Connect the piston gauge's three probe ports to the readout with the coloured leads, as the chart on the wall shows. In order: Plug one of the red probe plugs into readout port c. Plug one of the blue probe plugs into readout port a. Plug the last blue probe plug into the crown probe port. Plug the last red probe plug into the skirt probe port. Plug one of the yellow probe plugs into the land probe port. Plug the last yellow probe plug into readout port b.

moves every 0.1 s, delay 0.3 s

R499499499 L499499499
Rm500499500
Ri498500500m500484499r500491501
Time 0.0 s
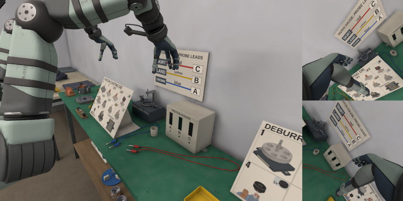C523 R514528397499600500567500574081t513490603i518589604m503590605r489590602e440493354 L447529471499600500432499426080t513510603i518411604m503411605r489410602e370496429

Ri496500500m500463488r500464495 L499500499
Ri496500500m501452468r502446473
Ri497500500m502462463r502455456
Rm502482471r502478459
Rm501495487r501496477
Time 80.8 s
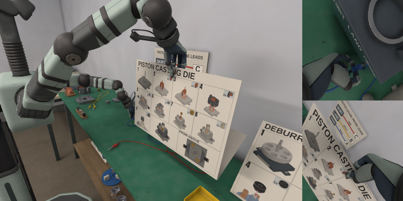C523 R523530385505600505562493578000t513532604i518542606m504540603r489538601e445509374 L489631494583543464529412463002t516472590i518452591m505462552r492464547e394570513

R499499502 L510498512
L509499511
L506498509t505482490i504517489
Lt504482490
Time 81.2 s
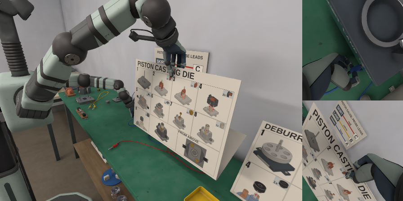C523 R522530385506600505562493578000t513532604i518542606m504540603r489538601e445509374 L492631497583543464529412463001t514471589i516452590m505462552r492464547e396569508

L502499505
L499499502
L496499499
L495499497
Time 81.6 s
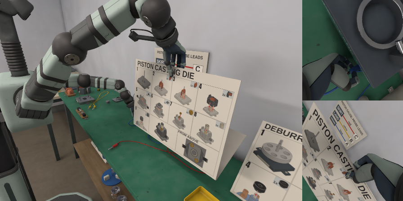C523 R522530385506600505562493578000t513532604i518542606m504540603r489538601e445509374 L492631497583543464529412463001t512471589i515451590m505462552r492464547e397569507

L495499497
hold
Lt502485492i503514492
hold
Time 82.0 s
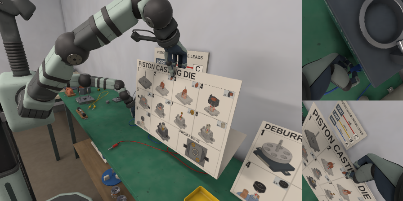C523 R523530386505600504562493578000t513532604i518542606m504540603r489538601e445509374 L492631497583542465529412463001t514471589i515452591m505462552r492464547e396569510

Rt504539475i496476487r501496498 Lt501488494i502512494
L497499498t501496498i501505498
L498499499t500501500i500500499
hold
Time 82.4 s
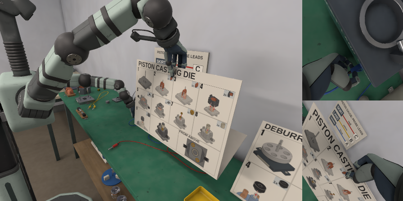C523 R523530386505600505562493578000t513532604i518542606m504540603r489538601e445509374 L491631497583543465529412462002t514471590i516451591m505462552r492464547e396569510

L498498501i499500499
L494496503t500501500i499500500
L489492505501501499500t500503500i500498500
L481484503502504498500t500506501i499494500m500501503r500501502
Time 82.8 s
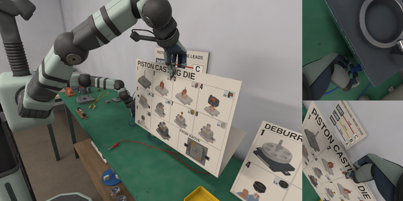C523 R523530386505600505562493578000t513532604i518542605m504540603r489538601e445509374 L491631496583543464529412463004t514473590i516450591m505462552r492464547e396569510

L476477498503508496500t500504500i499492499m500502506r500501504e482496529
L474475492506515494500i499495500m500502506r500501504e479497529
L475477485508520491500m500501506r500501505
L481484481510523490500m500499505r500501504
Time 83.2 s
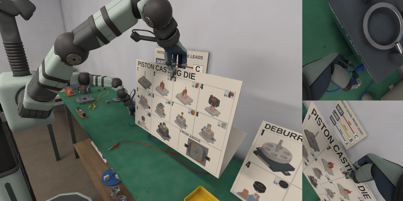C523 R523530386505600505562493578000t513532604i518542605m504540603r489538601e445509374 L485625497582541461524412459011t514478590i515445591m505463555r492464549e390568520

L487491480510524490500r500501504
L491494480509524490500
L491495479509524490500m500500501
L491495480510523489500
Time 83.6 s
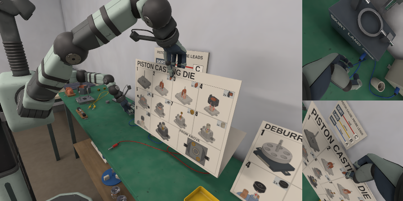C523 R522530386505600505562493578000t513532604i518541605m504540603r489538601e445509374 L477618489572538441497418443012t514478590i514443591m505464561r492466554e382566529

Rt504540474i496478488r501495498 L491493480510523489500
L491493479510524490500
L492494478509524490500
L492494479509524489500e500501500
